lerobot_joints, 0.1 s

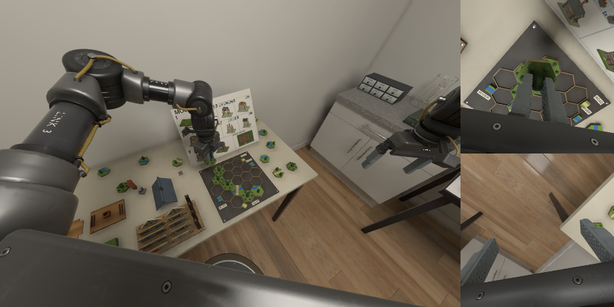R joints -41 133 32 111 -62 22 143, 470 -424 279, 0 0 -100, 0 100 0, 110. L joints 98 21 -113 98 -69 6 55, 526 167 137, -1 0 -100, 93 -37 -1, 14. Torso joints 776. Base. Head 9 50. Camera 126 12 667, 63 10 -77, 16 -99 0
{"right_j1.pos": -41.0, "right_j2.pos": 132.7, "right_j3.pos": 31.8, "right_j4.pos": 111.0, "right_j5.pos": -62.3, "right_j6.pos": 22.5, "right_j7.pos": 142.8, "right_grip.pos": 100, "left_j1.pos": 98.4, "left_j2.pos": 20.6, "left_j3.pos": -113.0, "left_j4.pos": 97.7, "left_j5.pos": -69.3, "left_j6.pos": 5.5, "left_j7.pos": 54.7, "left_grip.pos": 13, "t1.pos": 775.8, "forward.pos": 0.0, "left.pos": 0.0, "turn_left.pos": 0.0, "pan.pos": 8.9, "tilt.pos": 50.1}

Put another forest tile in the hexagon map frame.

{"right_j1.pos": -41.6, "right_j2.pos": 132.6, "right_j3.pos": 31.8, "right_j4.pos": 111.0, "right_j5.pos": -61.9, "right_j6.pos": 22.0, "right_j7.pos": 142.9, "right_grip.pos": 100, "left_j1.pos": 95.3, "left_j2.pos": 11.6, "left_j3.pos": -113.0, "left_j4.pos": 88.8, "left_j5.pos": -68.2, "left_j6.pos": 5.8, "left_j7.pos": 52.3, "left_grip.pos": 0, "t1.pos": 780.5, "forward.pos": 0.0, "left.pos": 0.0, "turn_left.pos": 0.0, "pan.pos": 8.8, "tilt.pos": 50.1}
